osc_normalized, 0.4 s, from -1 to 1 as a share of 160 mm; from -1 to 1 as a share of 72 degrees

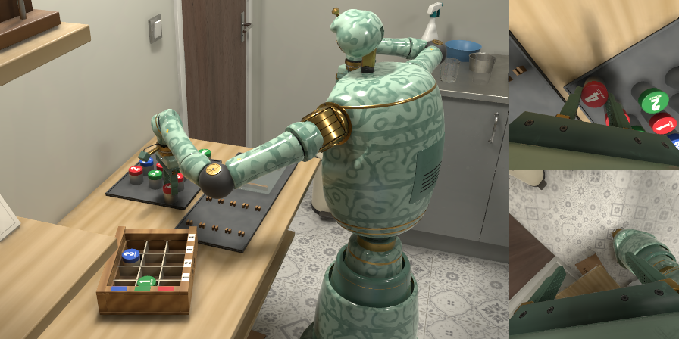R 341 -353 990, 0 0 -100, -100 8 0, 110. L 488 431 904, 0 1 -100, 93 -37 0, 43. Base. Camera -695 1463 1820, 56 -68 -48, -77 -64 1

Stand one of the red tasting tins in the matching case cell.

[0.000, 0.000, 0.000, 0.000, 0.000, 0.000, -1.00, 0.005, -0.001, 0.104, 0.000, 0.000, 0.000, 0.40, 0.000, 0.000, 0.000]
